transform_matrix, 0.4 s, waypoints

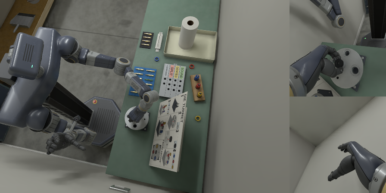R 350 -304 557, 82 -26 50, -52 -1 85, 96, tips 15 -12 123, 21 106 124, 4 106 125, -13 107 122, -28 104 102. L 501 -48 100, 0 0 -100, 68 74 0, 28, tips 15 -26 124, 24 -68 125, 6 -69 125, -10 -42 57, -22 -41 51. Base. Camera 680 -303 1271, -12 32 -94, 98 20 -6
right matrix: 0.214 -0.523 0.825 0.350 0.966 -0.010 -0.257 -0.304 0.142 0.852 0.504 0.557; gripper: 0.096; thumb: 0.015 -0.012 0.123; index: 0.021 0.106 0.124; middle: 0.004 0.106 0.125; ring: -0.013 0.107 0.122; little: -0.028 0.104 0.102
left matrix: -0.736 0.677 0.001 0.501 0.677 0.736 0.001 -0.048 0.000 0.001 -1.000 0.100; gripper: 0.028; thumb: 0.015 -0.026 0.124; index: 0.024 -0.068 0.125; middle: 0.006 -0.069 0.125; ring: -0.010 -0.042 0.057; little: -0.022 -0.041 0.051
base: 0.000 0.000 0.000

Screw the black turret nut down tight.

right matrix: 0.214 -0.523 0.825 0.350 0.966 -0.010 -0.257 -0.304 0.143 0.852 0.504 0.557
left matrix: -0.890 0.457 -0.001 0.500 0.457 0.890 0.003 -0.049 0.002 0.002 -1.000 0.099; gripper: 0.030; thumb: 0.016 -0.024 0.124; index: 0.024 -0.070 0.125; middle: 0.007 -0.071 0.125; ring: -0.010 -0.041 0.057; little: -0.021 -0.041 0.051
